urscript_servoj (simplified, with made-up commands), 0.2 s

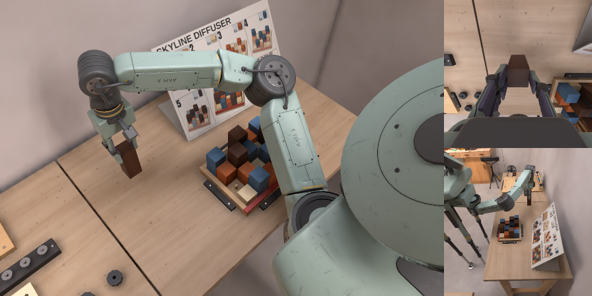R joints 28 115 -77 91 -64 101 -116, 689 194 1039, 1 1 -100, 8 -100 -1, 39. Torso joints 618. Base. Camera 134 318 1749, 46 -36 -81, -62 -79 0
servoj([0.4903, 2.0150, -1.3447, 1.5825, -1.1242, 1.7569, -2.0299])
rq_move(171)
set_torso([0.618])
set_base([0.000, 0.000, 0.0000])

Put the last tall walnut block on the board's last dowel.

servoj([0.6330, 2.0317, -1.2543, 1.7141, -1.0577, 1.7796, -2.0063])
rq_move(192)
set_base([0.000, 0.000, 0.0001])
